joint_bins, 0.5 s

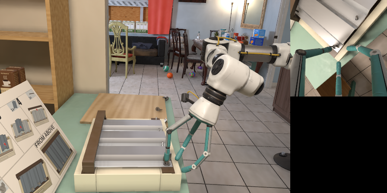R joints 98 1 -96 108 64 -83 -92, 540 236 81, 39 16 -91, -84 -34 -42, 52, tips 0 -29 199, 29 17 199, -29 17 199. Torso joints 260. Base. Camera 517 854 483, 18 -93 -32, -98 -21 4

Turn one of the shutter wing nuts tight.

130 114 128 116 132 107 175 94 128 124 128 128 128 128 128 128 128 127 128 128 128
